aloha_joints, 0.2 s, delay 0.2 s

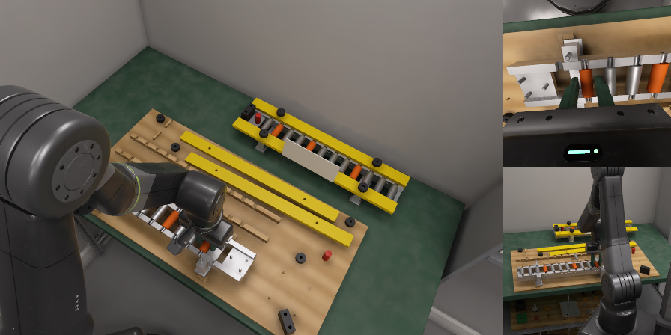R joints 42 36 108 0 37 6, 303 -306 61, 0 0 -100, 74 67 0, 26. Torso joints 445. Base. Camera -32 -258 905, 51 -21 -84, -28 -96 6
[0.729, 0.622, 1.881, -0.006, 0.640, 0.112, 0.24, 0.445, 0.000, 0.000, 0.000]

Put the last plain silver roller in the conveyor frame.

[0.709, 0.572, 1.805, -0.005, 0.765, 0.131, 0.24, 0.445, 0.000, 0.000, 0.000]
